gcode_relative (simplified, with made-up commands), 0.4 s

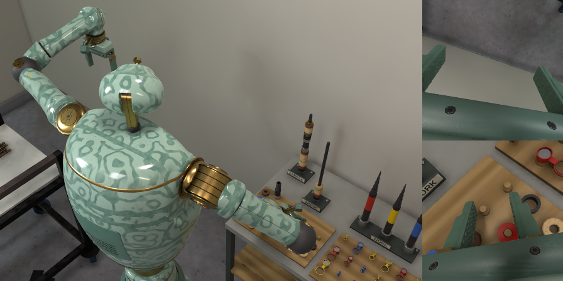R 410 -412 75, 55 -53 -65, -70 -72 0, 41. L 372 459 478, 0 0 -100, 0 100 0, 110. Base. Camera -656 -718 1536, 60 40 -69, 55 -84 -1

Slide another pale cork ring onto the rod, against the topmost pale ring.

T1 G91 G1 X-64.5 Y-25.9 Z-14.2
